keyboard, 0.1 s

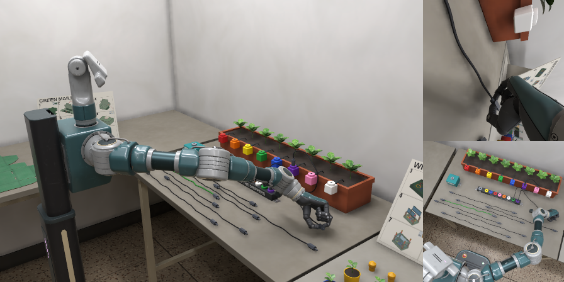R 352 811 1245, 17 75 -64, 97 -1 25, 1, tips 18 35 106, 18 58 107, 6 44 64, -10 41 57, -22 40 52. Base. Camera 836, -1 35 94, 100 4 0

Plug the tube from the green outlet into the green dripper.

> a1 r5 w2 x1 middle 0 1 0 little 0 1 -1
